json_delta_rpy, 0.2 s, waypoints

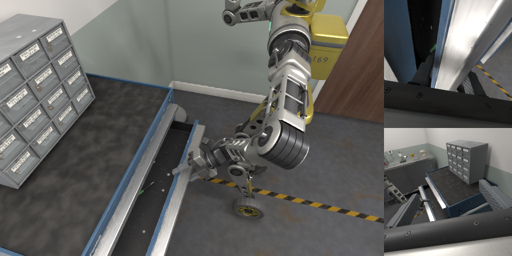R 354 -101 557, 41 90 -16, 91 -40 10, 110. L 319 458 59, 74 37 -56, -60 0 -80, 51. Camera 164 859 793, 18 -64 -74, -96 -27 0

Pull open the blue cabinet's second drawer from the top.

{"right": {"position": {"x": -0.7, "y": -0.4, "z": 0.3}}, "left": {"position": {"x": -48.8, "y": -0.5, "z": -0.8}, "rotation": {"roll": 0.1, "pitch": 1.2, "yaw": 0.3}, "grip": 0.37}}
